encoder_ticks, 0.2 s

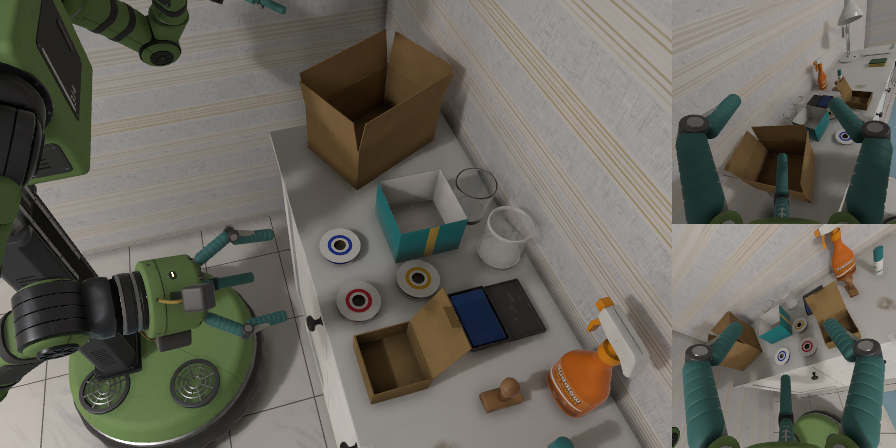R joints -35 28 70 143 -94 65 -11, 349 -403 296, 92 17 -34, 14 -98 -10, 97. L joints 28 23 -7 143 -127 72 13, 464 60 399, 68 -73 -11, -72 -69 12, 102. Torso joints 753. Camera 346 -724 818, 16 58 -80, 96 -27 0
1651,2362,2840,3671,983,2789,1927,97,2367,2306,1969,3674,602,2870,2201,102,753

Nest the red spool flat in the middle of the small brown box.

1685,2388,2684,3660,823,2759,2033,91,2367,2306,1969,3673,602,2869,2201,102,753
